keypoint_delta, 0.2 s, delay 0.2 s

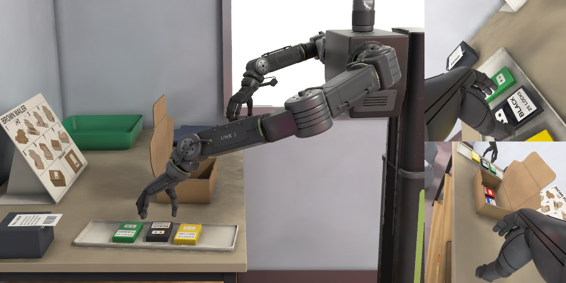R 98 464 2096, -3 100 -4, -66 -5 -75, 62, tips 13 2 104, 17 76 106, 3 77 105, -11 77 102, -23 78 90. L -147 564 1469, 0 100 0, 100 0 -7, 62, tips 12 -2 104, 18 -77 106, 3 -76 105, -11 -77 102, -23 -75 92. Base. Camera 1425, 0 25 97, 100 2 0

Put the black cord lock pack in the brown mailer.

R500500500497500496503500503t500500500i500500500m500500500r500500500 L500537501504499500495499501t500500500i500500500m500500500r500500500l499498499 B500500500
